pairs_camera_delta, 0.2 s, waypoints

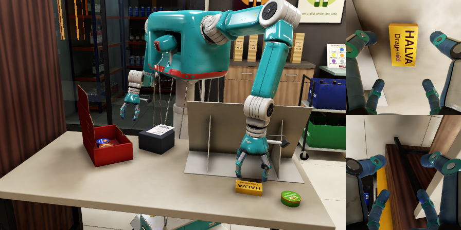R -229 13 1514, -18 98 7, -67 -7 -74, 64, tips 0 -39 123, 39 0 123, 0 39 123, -39 0 123. L 254 178 931, 0 94 35, 51 30 -81, 92, tips 0 53 124, 52 0 123, 0 -52 123, -52 0 123. Base. Camera 535, 1 -95 -31

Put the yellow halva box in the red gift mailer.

R: position x=+0 y=+0 z=+0 grip=-1 thumb thumb_x=+0 thumb_y=+1 thumb_z=+0 index index_x=+0 index_y=+0 index_z=+0 middle middle_x=+0 middle_y=+0 middle_z=+0 | L: position x=+0 y=+0 z=+0 grip=+1 thumb thumb_x=+0 thumb_y=+0 thumb_z=+0 index index_x=+0 index_y=+0 index_z=+0 middle middle_x=+0 middle_y=+0 middle_z=+0 ring ring_x=+0 ring_y=+0 ring_z=+0 | base forward=+0 left=+0 turn_left=+0.0
